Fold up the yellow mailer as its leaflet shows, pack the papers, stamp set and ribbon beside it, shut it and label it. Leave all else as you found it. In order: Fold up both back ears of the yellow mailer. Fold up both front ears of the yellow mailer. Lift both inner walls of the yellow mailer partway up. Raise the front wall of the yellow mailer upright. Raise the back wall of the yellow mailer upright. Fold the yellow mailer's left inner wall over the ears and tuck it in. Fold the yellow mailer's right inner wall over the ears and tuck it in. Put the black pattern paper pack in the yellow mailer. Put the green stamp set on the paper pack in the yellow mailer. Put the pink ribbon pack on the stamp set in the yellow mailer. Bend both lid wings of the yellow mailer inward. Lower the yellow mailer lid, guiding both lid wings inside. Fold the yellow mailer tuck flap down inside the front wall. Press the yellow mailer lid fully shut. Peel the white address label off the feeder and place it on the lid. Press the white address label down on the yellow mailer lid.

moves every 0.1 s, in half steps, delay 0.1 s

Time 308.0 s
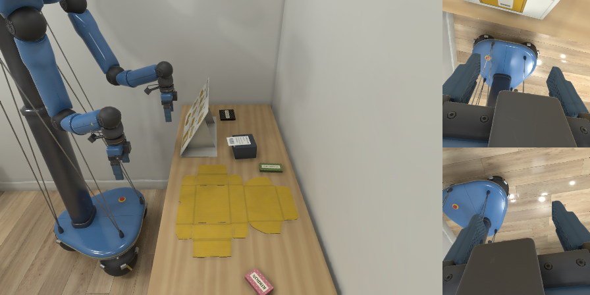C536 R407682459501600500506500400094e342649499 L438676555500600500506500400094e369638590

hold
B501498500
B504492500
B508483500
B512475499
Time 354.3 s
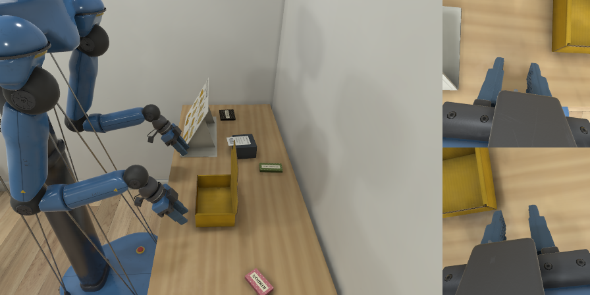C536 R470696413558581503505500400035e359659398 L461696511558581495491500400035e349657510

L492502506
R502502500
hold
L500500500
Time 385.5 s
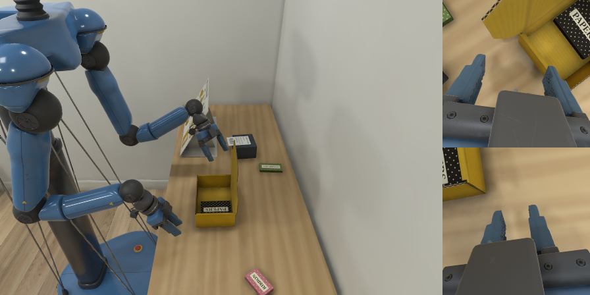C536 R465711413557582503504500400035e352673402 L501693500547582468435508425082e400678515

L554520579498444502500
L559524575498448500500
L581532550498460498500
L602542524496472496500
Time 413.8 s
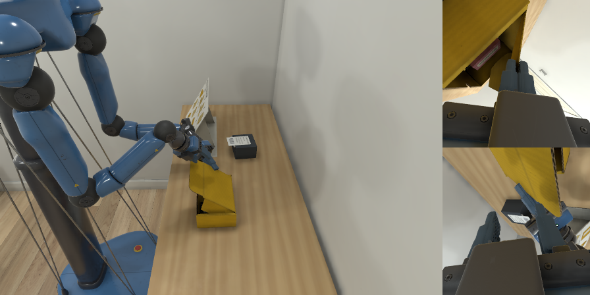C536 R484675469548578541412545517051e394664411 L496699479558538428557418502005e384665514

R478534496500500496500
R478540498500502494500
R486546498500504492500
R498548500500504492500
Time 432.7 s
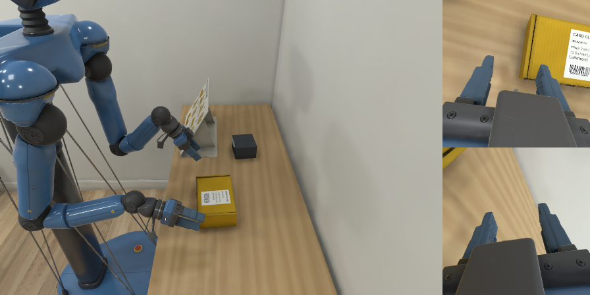C536 R487694406594532491529407476059e352683403 L478685491558581505509500400061e388689511

hold
hold
hold
hold
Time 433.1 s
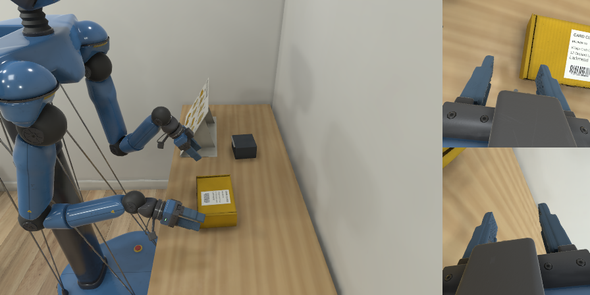C536 R487694405594532491529407476059e352683403 L478685491558581505509500400061e388689511

hold
hold
hold
L500498500
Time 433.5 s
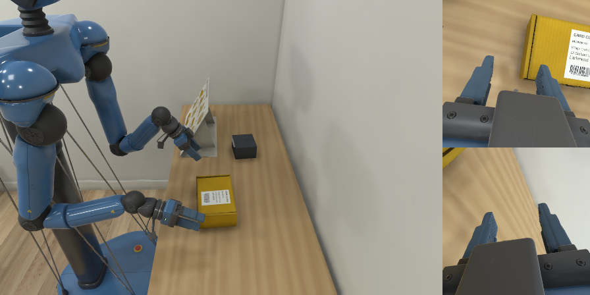C536 R487694405594532491529407476059e352683403 L478685491558581505509500400061e388689511

hold
hold
hold
hold
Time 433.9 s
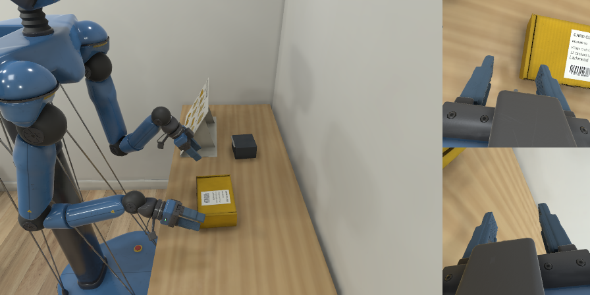C536 R487694405594532491529407476059e352683403 L478685491558581505509500400061e388689511

done
